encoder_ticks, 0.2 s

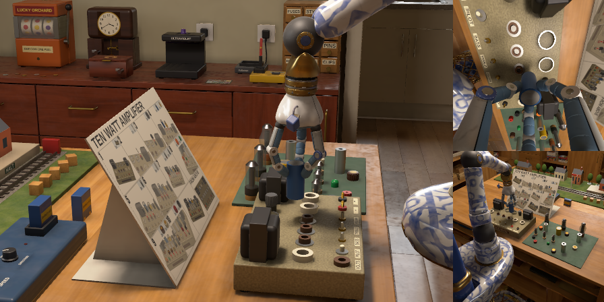R joints -55 18 -40 110 12 56 43, 443 145 162, 2 -2 -100, 84 -54 3, 28, tips 0 -20 146, 20 12 146, -19 12 145. Torso joints 508. Base. Camera 341 1435 594, 17 -94 -30, -98 -18 0
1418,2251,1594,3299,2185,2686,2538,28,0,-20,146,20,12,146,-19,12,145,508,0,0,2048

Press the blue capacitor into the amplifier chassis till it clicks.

1423,2324,1627,3204,2225,2709,2564,13,0,5,133,-11,-7,125,10,-4,127,508,0,0,2048
